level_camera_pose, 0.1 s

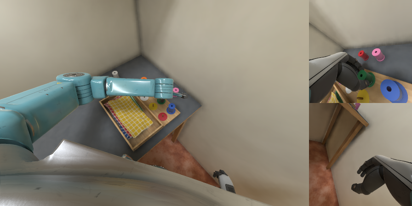R 296 703 -9, 3 100 9, 28 -10 96, 34, tips 15 22 125, 21 71 125, 4 71 126. L 39 529 372, 0 100 0, 8 0 -100, 28, tips 15 -24 124, 22 -67 125, 4 -66 125. Base. Camera 1366, 0 85 53, 100 0 0
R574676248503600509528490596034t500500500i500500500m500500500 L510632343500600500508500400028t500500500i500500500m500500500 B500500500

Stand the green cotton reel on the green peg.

L510632343500600500508500400029t500501500i500498500m500499500
